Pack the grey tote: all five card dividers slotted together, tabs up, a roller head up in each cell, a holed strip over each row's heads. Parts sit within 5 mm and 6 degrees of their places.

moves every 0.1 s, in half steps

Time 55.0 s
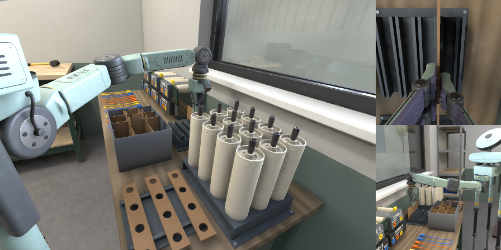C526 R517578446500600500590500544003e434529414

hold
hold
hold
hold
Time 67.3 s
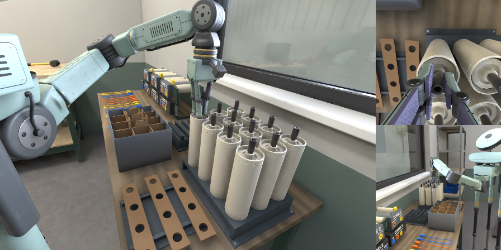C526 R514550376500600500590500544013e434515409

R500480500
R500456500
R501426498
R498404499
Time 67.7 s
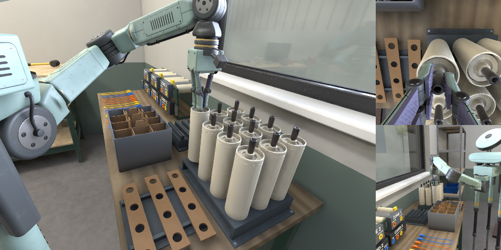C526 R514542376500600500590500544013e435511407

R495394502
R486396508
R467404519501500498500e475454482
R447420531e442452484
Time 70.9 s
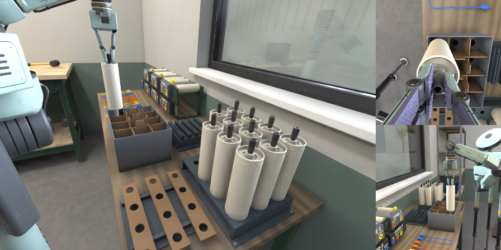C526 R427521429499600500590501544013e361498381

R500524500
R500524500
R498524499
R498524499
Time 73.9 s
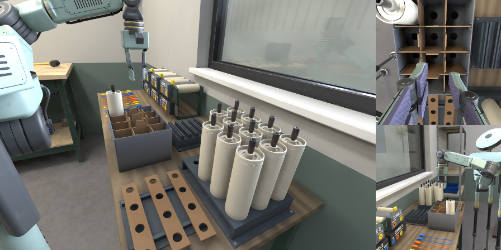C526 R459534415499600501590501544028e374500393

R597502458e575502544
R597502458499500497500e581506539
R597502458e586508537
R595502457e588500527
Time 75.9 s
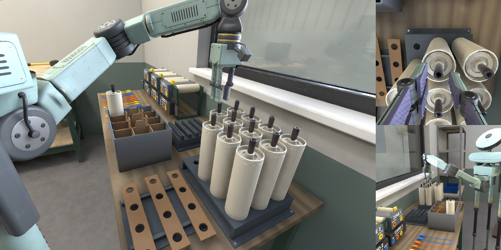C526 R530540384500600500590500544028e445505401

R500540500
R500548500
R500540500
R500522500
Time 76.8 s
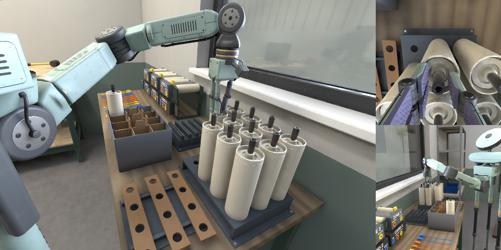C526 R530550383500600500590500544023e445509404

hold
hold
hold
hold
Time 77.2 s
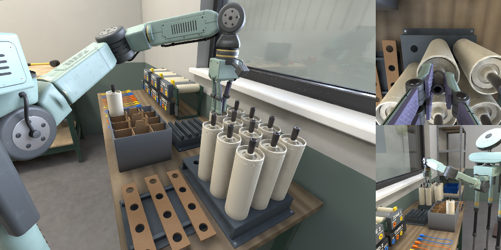C526 R530550383500600500590500544013e445509404

hold
hold
hold
R500478500
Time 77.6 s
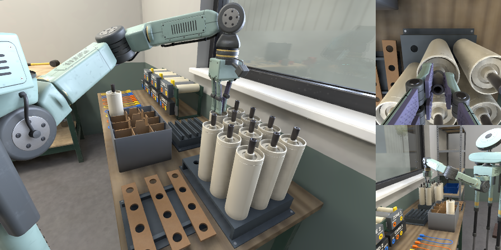C526 R530550384500600500590500544013e445509404

R499452502
R497422501
R490402503
R473398513
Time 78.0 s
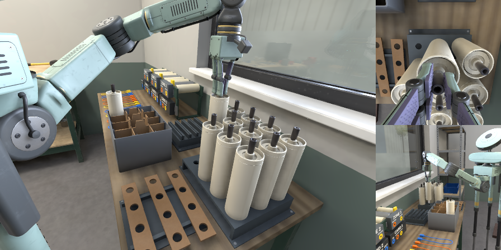C526 R529532384499600500590501543013e445503400

R453410527501500498500
R434430539
R418440546
R416450547501500498500
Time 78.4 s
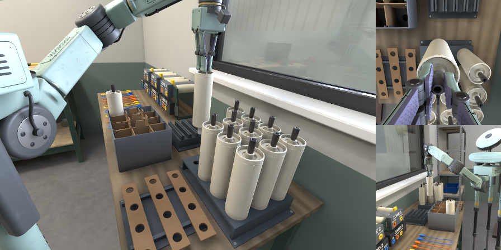C526 R516519392501600500590499544013e434497400

R415452549
R410454551e422482498
R410462551500500500500e416478491
R407476552501500498500e411486492
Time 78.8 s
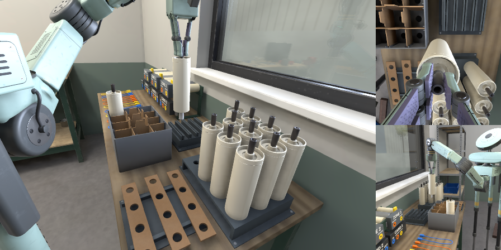C526 R495509404502600500590498544013e417493400

R407490554e411494492
R406496556e415498487
R406498556e421498483
R407498554e424498480
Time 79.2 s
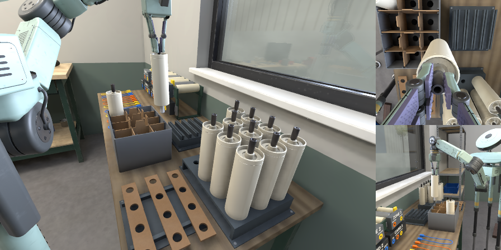C526 R475509416503600500590497544013e399493398

R407496554502500501500e429498477
R404496555e435498475
R407498554e441498475
R409498553501498503500e448498474
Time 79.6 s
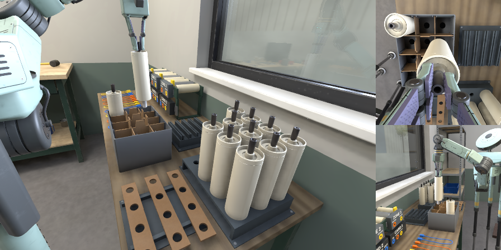C526 R455509428503600501590497544013e384493393

R412500550e455500477
R430510542500500504500e468504483
R456524530e480510497
R482536519499500504500e488516504
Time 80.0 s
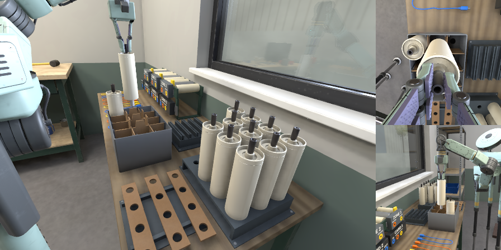C526 R442513436501600501590499544013e376494390

R496538509497500503500e493514508
R504522501
hold
R501498498
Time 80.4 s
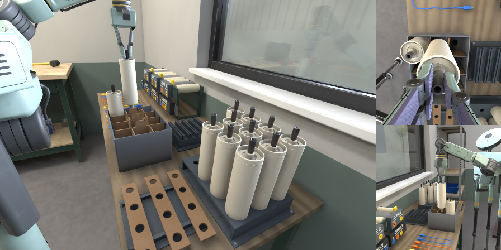C526 R442517437499600500590501544013e375496391

R500498500
R500500500
R501508498
R499516497
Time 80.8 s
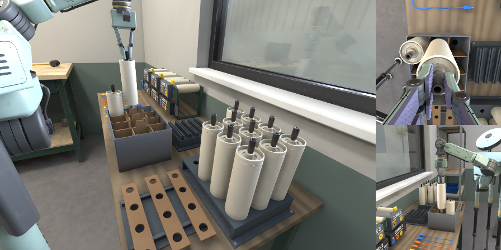C526 R442519437499600500590500544013e375496391

R498522499
R498524499
R500524500
R500524500
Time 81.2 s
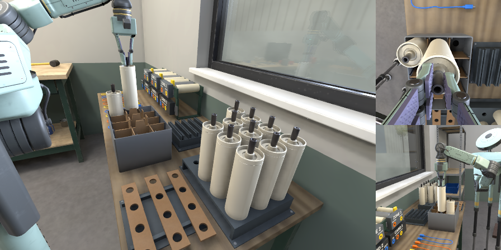C526 R442524437499600500590500544013e373499392

R500524500
R500524500
R500524500
R500526500
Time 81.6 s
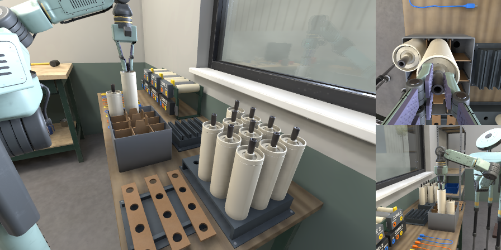C526 R442529437499600500590500544013e371502392

R501536498
R500548500
R498560499
R500566500
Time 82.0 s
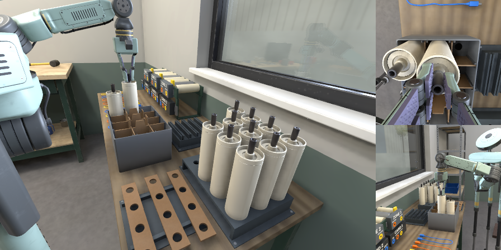C526 R442540437500600500590500544013e368507393

R500560500
R501548498500500500515
R499526497
hold
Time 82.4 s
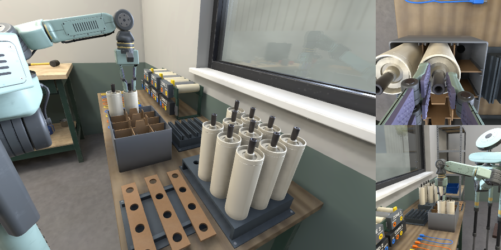C526 R442551437499600501590500544025e365511394

hold
hold
hold
R500478500
R502454501
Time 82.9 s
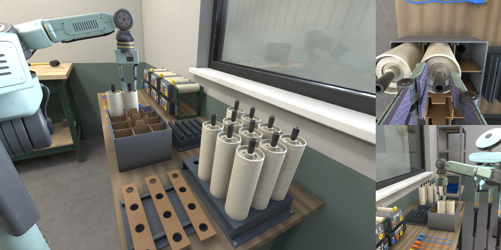C526 R442549437499600500590500544028e366511394

R507434498
R518430492e527460495
R543444482e540460502
R566470472
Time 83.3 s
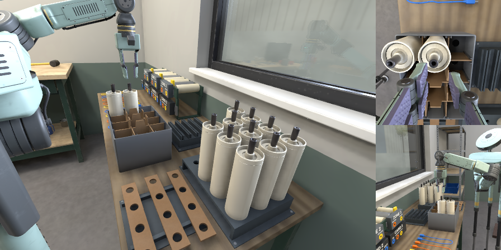C526 R446535435500600500590500544028e371503394

R586488464
R597498460
R599502459e570506535
R600502457e574512537
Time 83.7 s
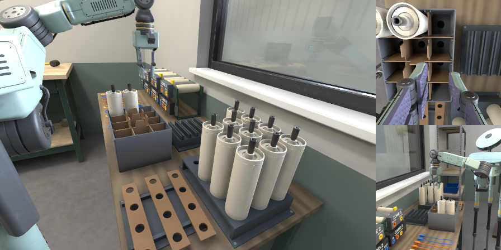C526 R463534428499600500590501544028e385501399

R600502457e575500527
R600500457e580486515
R600500457e585500519
R599504459e590516522
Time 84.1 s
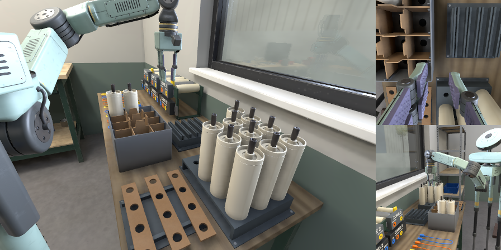C526 R485534418499600500590501544028e403500404

R599504460
R599502459
R599500459
R600502457
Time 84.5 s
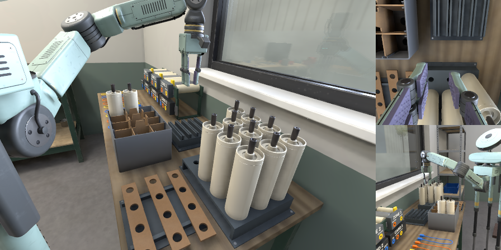C526 R509535408499600500590501544028e423501404

R600502457
R599500459
R600500457
R597502458
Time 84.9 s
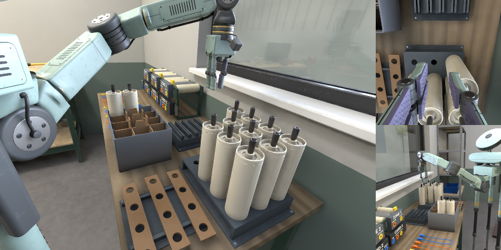C526 R530535398499600500590501544028e445501399

R586506464
R571512471
R545522483
R522530493
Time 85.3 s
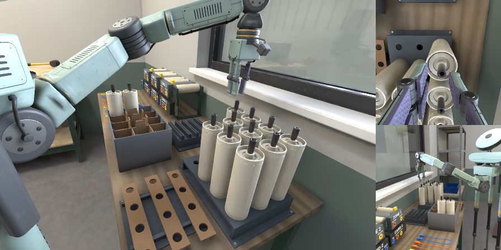C526 R546538392499600500590501544028e460503392

R506520500499500497500
R500508500
R500500500
hold
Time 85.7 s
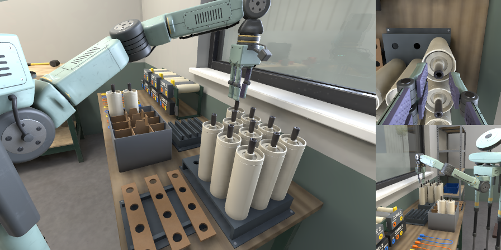C526 R546540392500600500590500544028e460505393

R500504500
R500520500
R500538500
R500544500
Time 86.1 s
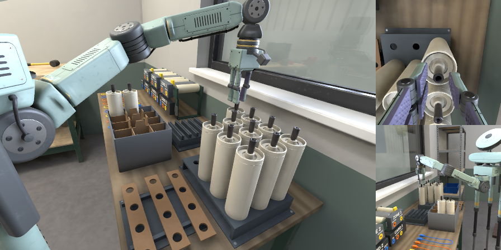C526 R546544392500600500590500544028e459506395

R500540500
R500524500
hold
hold
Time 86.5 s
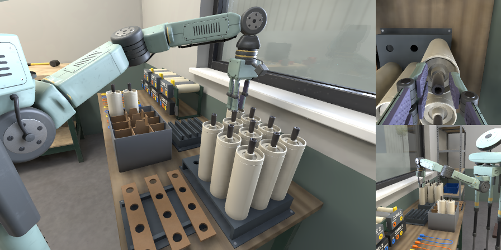C526 R547550392500600500590500544028e459509396

R500498500500500500472
hold
R500500500
hold
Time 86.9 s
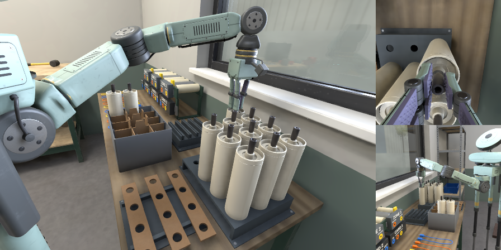C526 R547550392500600500590500544016e459509396

hold
hold
hold
hold
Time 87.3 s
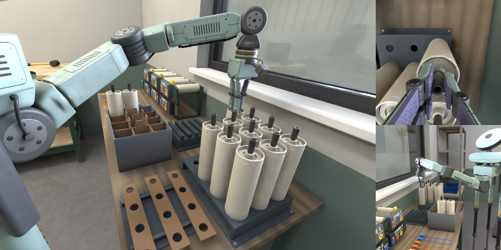C526 R547550392500600500590500544013e459509396

hold
hold
R500478500
R499450502
R496420500
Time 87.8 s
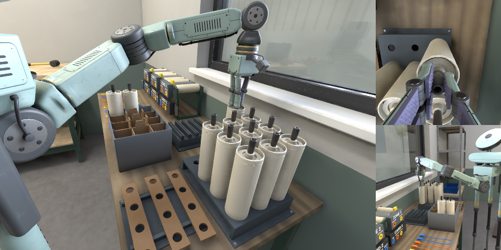C526 R547545392500600499590501544013e459507395

R488402504
R468406518
R442426534
R422452547
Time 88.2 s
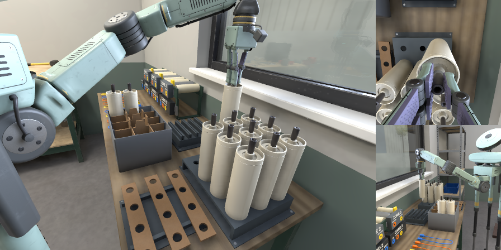C526 R542529394500600500590500544013e456499392

R408466555
R404472555
R404474555
R404474555e415484515
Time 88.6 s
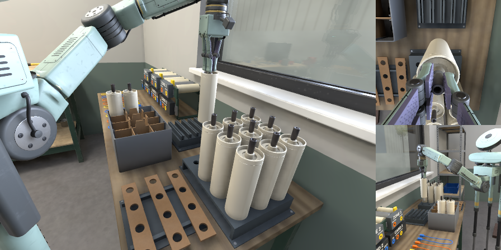C526 R520521408500600500590500544013e437496399

R405474554501500503500
R404472555
R407474554
R404476555
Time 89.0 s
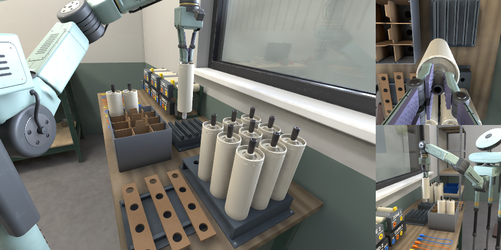C526 R499516420500600501590500544013e420494400

R405478554
R406486556500500500500e431496495
R403492557e429494490
R404496555e434496488
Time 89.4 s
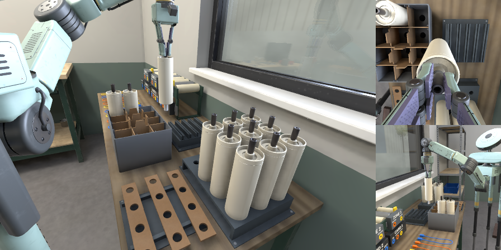C526 R479513432500600500590500544013e405494400

R404498555e438500487
R412500552e449500487
R423504544e459502489
R451514526e470506495
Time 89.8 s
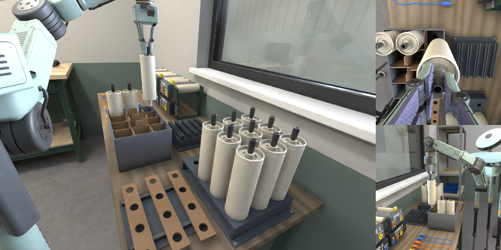C526 R462513442500600500590500544013e394494398

R476524512
R494518504
hold
hold
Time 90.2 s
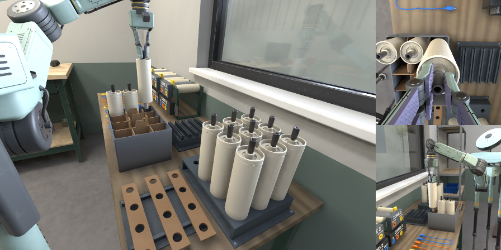C526 R457517444500600500590500544013e391496398

hold
R500508496
R500518494
R500522496
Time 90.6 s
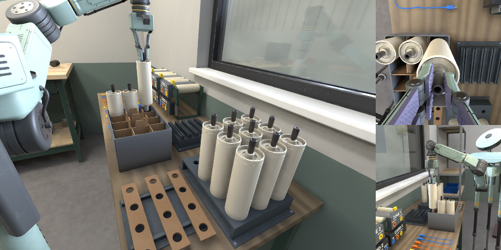C526 R457520444500600501590500544013e389497398

R499524497
R500524500
R500524500
R501524498
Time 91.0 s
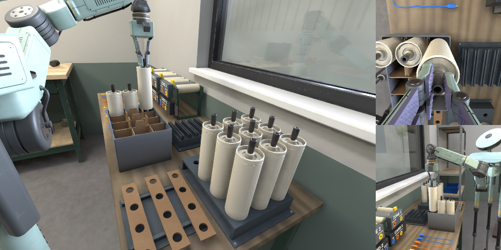C526 R457526444500600500590500544013e387499399

R501524498
R500524500
R498526499
R498536499
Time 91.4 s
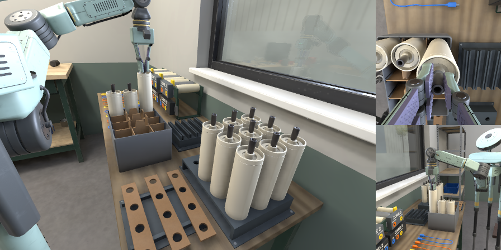C526 R457532443500600501590500544013e385502400

R500548500
R500562500
R500568500
R500560500
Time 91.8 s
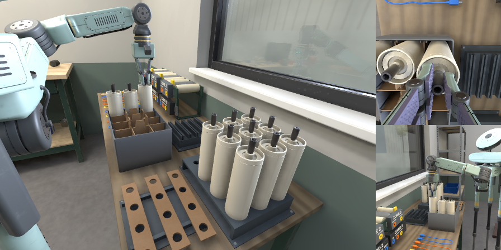C526 R457544444500600501590500544013e381508401

R500546500500500500515
R500524500
hold
hold
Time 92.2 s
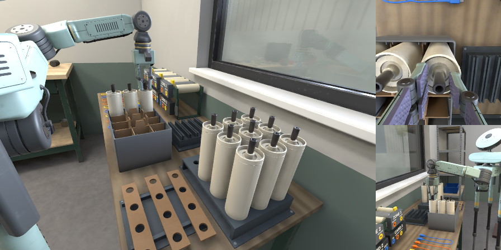C526 R457550444500600501590500544028e379510402

hold
hold
R501478498
R501454498
R505432493
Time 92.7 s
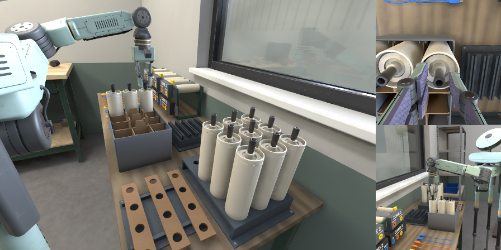C526 R457546443500600501590500544028e381508401

R513428482e523460490
R533446459e523462490
R549472438e524472494
R560490422e525480497
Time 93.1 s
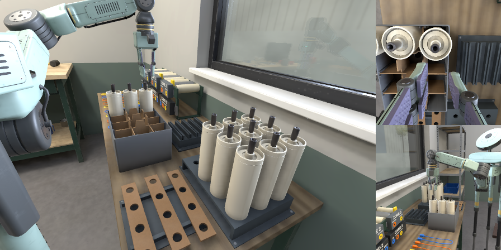C526 R463534435500600501590500544028e385501400

R566498416e531496510
R569502413498500499500e540510519
R569504413e544502514
R568502410e548492508
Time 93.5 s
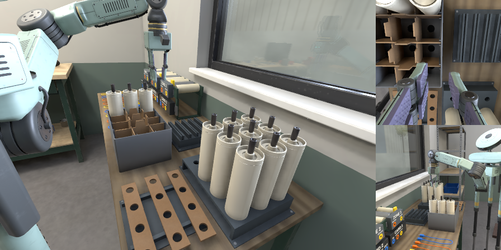C526 R476534419500600501590500544028e393501402

R568500410e557504518
R570502411e565504516
R569504415e567496509
R570502411e577506510
